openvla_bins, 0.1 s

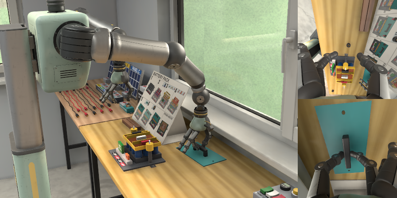R 231 213 1705, 3 95 30, -89 16 -43, 10, tips 0 -15 144, 23 99 132, 0 13 146, -23 97 135. L -136 1 1891, 5 96 29, 92 -15 35, 49, tips 0 34 145, 23 -100 131, 0 -32 147, -23 -102 129. Base. Camera 754, -4 -95 -29

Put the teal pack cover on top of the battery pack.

128 122 127 128 128 128 0 128 128 128 128 126 129 128 128 128 128 127 128 131 131 122 128 128 128 99 128 128 128 128 128 128 128 128 128 128 128 128 128 128 128
